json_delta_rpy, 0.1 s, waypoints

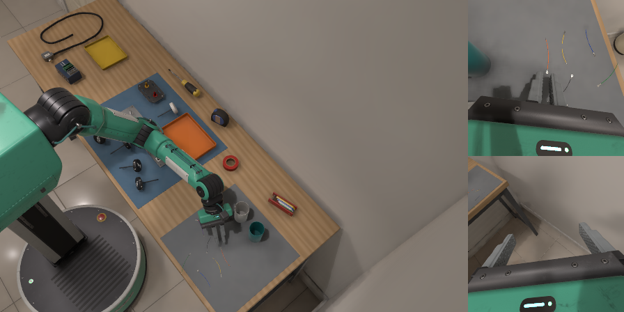R 528 -314 206, 60 53 -60, 63 -78 -5, 110. L 557 371 32, 52 -33 -79, -54 -84 0, 12. Camera 840 29 1389, -30 40 -87, 76 65 4

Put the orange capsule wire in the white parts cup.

{"right": {"position": {"x": 0.5, "y": 0.3, "z": 0.1}}, "left": {"position": {"x": 18.4, "y": -14.8, "z": -12.5}, "rotation": {"roll": -0.2, "pitch": -0.4, "yaw": 1.6}}}
